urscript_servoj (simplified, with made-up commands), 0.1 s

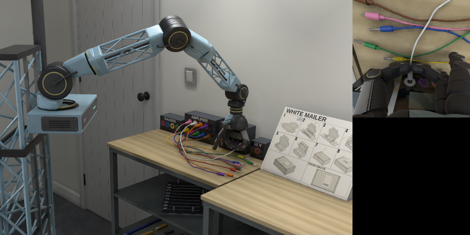R joints -6 64 26 75 -35 48 -95, 814 292 37, 2 -2 -100, -75 67 -3, 0, tips 0 -12 158, 30 101 174, 0 8 160, -30 95 176. Torso joints 655. Base. Camera 548 -1797 757, -1 97 -26, 100 1 1
servoj([-0.1116, 1.1221, 0.4611, 1.3173, -0.6112, 0.8345, -1.6540])
rq_move(255)
set_thumb([0.000, -0.012, 0.158])
set_index([0.030, 0.101, 0.174])
set_middle([0.000, 0.008, 0.160])
set_ring([-0.030, 0.095, 0.176])
set_torso([0.655])
set_base([0.000, 0.000, 0.0000])

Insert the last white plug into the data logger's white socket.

servoj([-0.1069, 1.1129, 0.4714, 1.3257, -0.6160, 0.7981, -1.6601])
set_thumb([0.000, -0.003, 0.152])
set_middle([0.000, -0.008, 0.151])
set_ring([-0.030, 0.094, 0.176])
set_base([0.000, 0.000, 0.0003])
